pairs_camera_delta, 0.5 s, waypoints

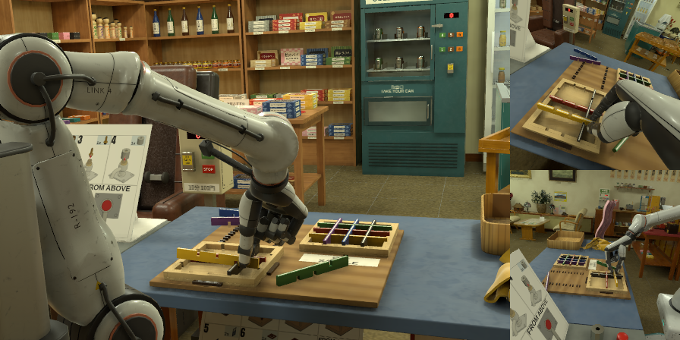R -14 165 1205, -28 92 26, 40 -14 91, 0, tips 21 56 177, 23 78 178, 8 60 89, -15 61 80, -31 59 72. Base. Camera 464, -5 -98 -21

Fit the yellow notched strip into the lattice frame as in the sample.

position x=+0 y=+4 z=+3 rotation rx=+2.1 ry=+0.0 rz=-0.8 grip=+1 thumb thumb_x=+2 thumb_y=+13 thumb_z=-4 index index_x=+2 index_y=-12 index_z=-4 middle middle_x=+0 middle_y=+1 middle_z=+0 ring ring_x=+0 ring_y=+0 ring_z=-1 little little_x=+1 little_y=+0 little_z=+0 | base forward=+0 left=+0 turn_left=+0.0
